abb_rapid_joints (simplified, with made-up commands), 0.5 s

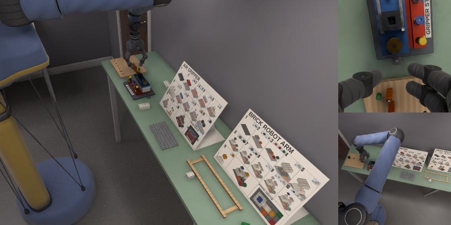R joints 95 31 -119 107 -64 -3 12, 699 -139 128, -1 0 -100, -88 47 1, 35, tips 0 -29 176, 15 29 178, -15 28 178. Torso joints 909. Base. Camera -207 -1364 1004, 54 54 -65, 73 -69 4
MoveAbsJ [95.1,30.8,-119.0,106.7,-63.7,-3.0,11.9], v10, fine, tool0;
g_MoveTo 35.4;
Set_thumb [0.0,-29.5,176.5];
Set_index [15.2,28.5,178.0];
Set_middle [-15.2,28.4,178.0];
Set_torso [909.3];
Set_base [0.0,0.0,0.0];

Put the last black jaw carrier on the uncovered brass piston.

MoveAbsJ [90.9,17.1,-114.6,93.1,-65.9,-0.6,30.4], v300, fine, tool0;
Set_thumb [0.0,-29.1,176.4];
Set_index [15.2,28.6,177.9];
Set_torso [912.7];
